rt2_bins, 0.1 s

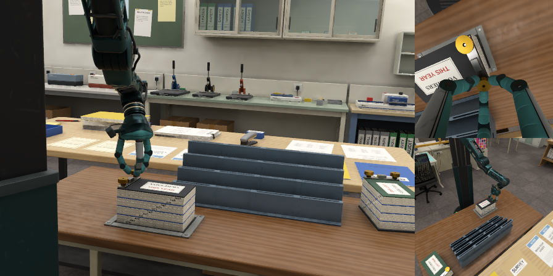R 435 230 130, 0 -1 -100, 52 85 -1, 20, tips 0 -18 152, 16 9 152, -17 10 152. Base. Camera -414 -603 461, 81 56 -19, 58 -82 4

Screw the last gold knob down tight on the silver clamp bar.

0 128 128 128 128 128 85 245 128 128 128 128 128 128 128 128 128 128 128 128
